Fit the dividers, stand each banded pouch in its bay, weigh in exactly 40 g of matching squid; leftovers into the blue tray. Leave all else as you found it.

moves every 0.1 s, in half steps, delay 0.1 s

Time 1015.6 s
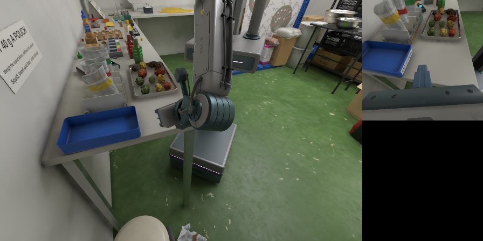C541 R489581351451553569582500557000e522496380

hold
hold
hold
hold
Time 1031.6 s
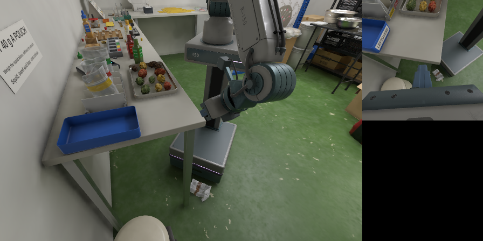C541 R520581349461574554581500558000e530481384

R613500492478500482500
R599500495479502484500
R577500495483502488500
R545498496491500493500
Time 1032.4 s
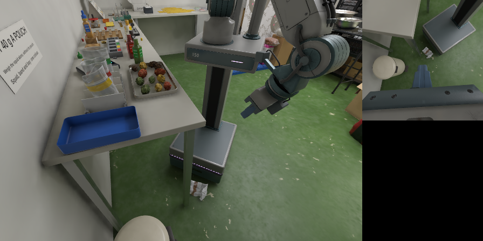C541 R552581347474590536582500558000e537472387

hold
hold
hold
hold
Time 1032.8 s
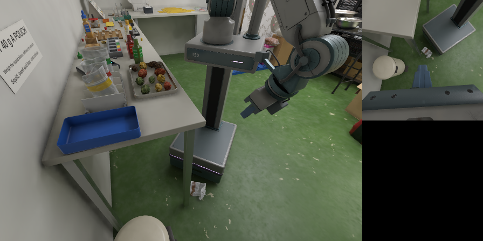C541 R552581347474590536582500558000e537473387

hold
hold
R500500500
hold
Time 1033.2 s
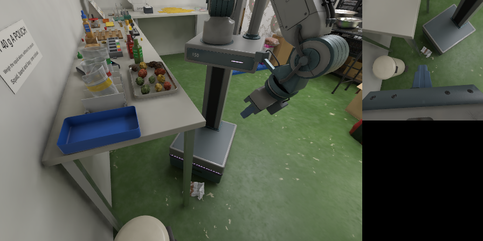C541 R551581347474590536582500558000e537473387

hold
hold
hold
hold
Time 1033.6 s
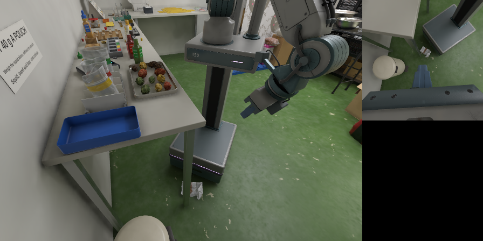C541 R552581347474590536582500558000e537473387

hold
hold
hold
hold
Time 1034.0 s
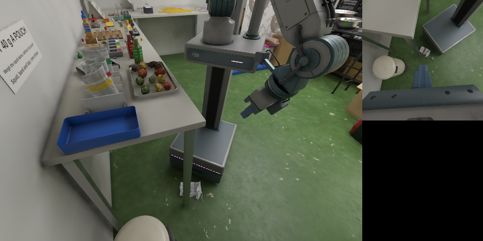C541 R552581347474590536582500558000e537473387

hold
hold
hold
hold
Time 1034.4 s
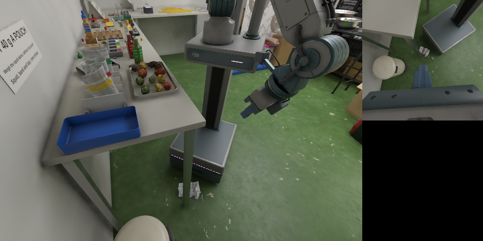C541 R552581347474590536582500558000e537473387

hold
hold
hold
hold
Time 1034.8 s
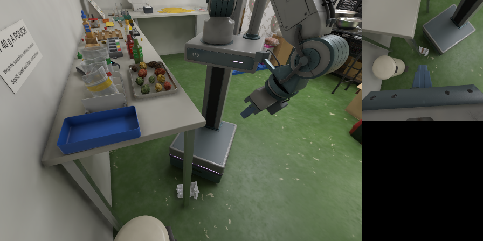C541 R552581347474590536582500558000e537473387

hold
hold
hold
hold
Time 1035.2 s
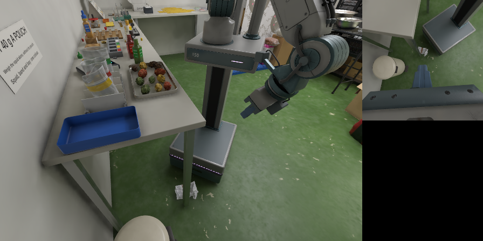C541 R552581347474590536582500558000e537473387

hold
hold
hold
hold
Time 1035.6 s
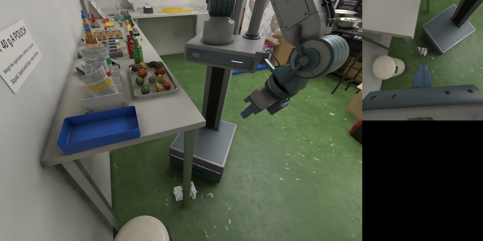C541 R552581347474590536582500558000e537473387

hold
hold
hold
hold
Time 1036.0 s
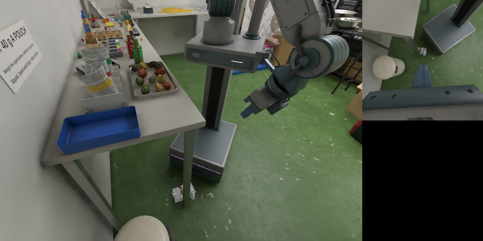C541 R552581347474590536582500558000e537473387

hold
hold
hold
hold
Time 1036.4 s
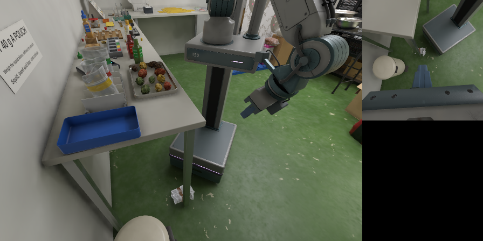C541 R552581347474590536582500558000e537473387

hold
hold
hold
hold
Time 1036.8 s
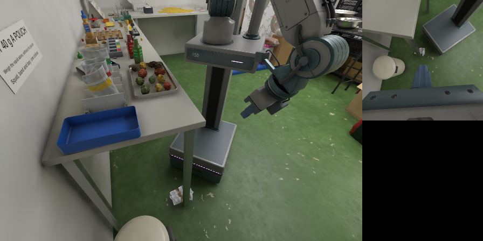C541 R552581347474590536582500558000e537473387

hold
hold
hold
hold
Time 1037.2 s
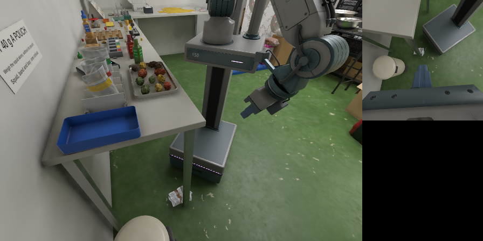C541 R552581347474590536582500558000e537473387

hold
hold
hold
hold
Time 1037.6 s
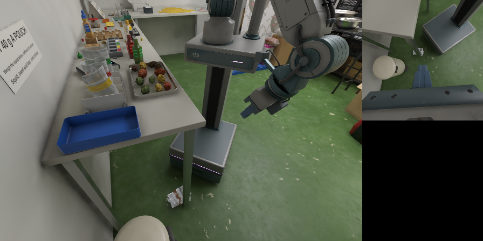C541 R552581347474590536582500558000e537473387

hold
hold
hold
hold
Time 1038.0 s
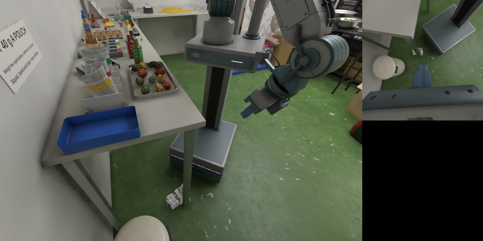C541 R552581347474590536582500558000e537473387

hold
hold
hold
hold
